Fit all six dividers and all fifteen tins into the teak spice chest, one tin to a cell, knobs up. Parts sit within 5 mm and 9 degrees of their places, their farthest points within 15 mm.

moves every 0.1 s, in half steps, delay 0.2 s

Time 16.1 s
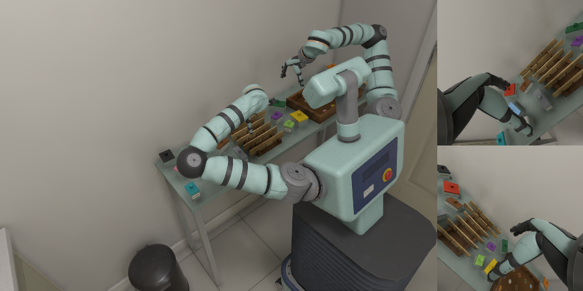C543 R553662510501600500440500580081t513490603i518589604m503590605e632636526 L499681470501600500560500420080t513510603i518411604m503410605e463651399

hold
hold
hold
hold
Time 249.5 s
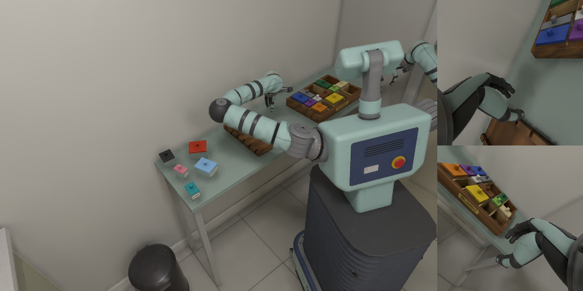C543 R674709562500600500442500581036t513515604i520564606m505563606e726713503 L531717541501599489519489402036t513485605i520436605m505437606e480665468

L403500455500484500500
L405500454500486502500
L405498454498486502500
L403498455498486500500
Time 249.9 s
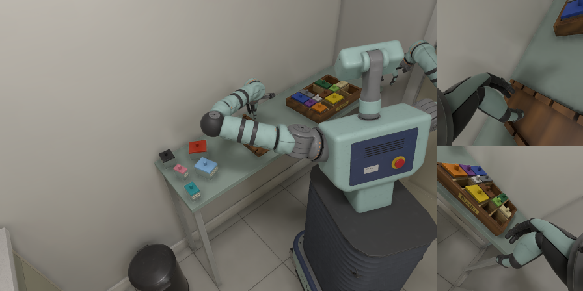C543 R674709562500600500442500581036t513515604i520564606m505563606e726713503 L509718531503599489530489405036t513485605i520436605m505437606e477663447

L405498456500486500500
L405498454500486500500
L405500454500486500500
L405500456500486500500
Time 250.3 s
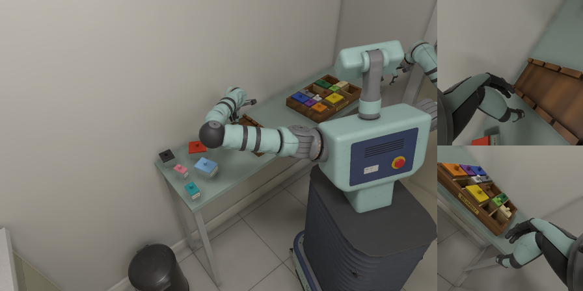C543 R674709562500600500442500581036t513515604i520564606m505563606e726713503 L488718521505599489540488409036t513485605i520436605m505437606e479659431

L405498456500486502500e509498465
L407498456500486502500
L411500456500486500500
L419502459500488500500
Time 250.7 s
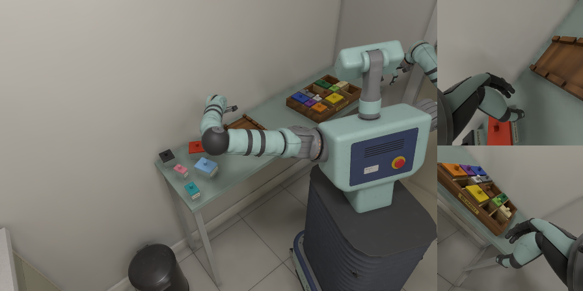C543 R674709562500600500442500581036t513515604i520564606m505563606e726713503 L467718511506599490550488414036t513485605i520436605m505437606e481658422

L432502467500490502500
L447506473500492502500
L472508484
L493506495
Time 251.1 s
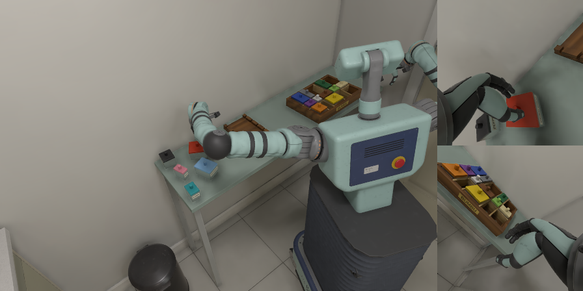C543 R674709562500600500442500581036t513515604i520564606m505563606e726713503 L450720503507599490557488419036t513485605i520436605m505437606e482657420

hold
L502498498
hold
hold
